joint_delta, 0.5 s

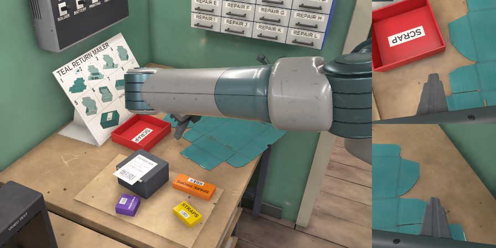R joints 23 28 -23 91 15 -64 29, 742 -338 39, 67 -5 -74, -8 -100 0, 0. L joints 74 18 -106 85 52 -65 88, 699 72 38, 37 4 -93, 13 -99 0, 0. Torso joints 840. Base. Camera -111 738 794, 63 -54 -56, -65 -76 2

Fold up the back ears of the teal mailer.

R482499503480492532501501 L476470500465485507506501 B500500500
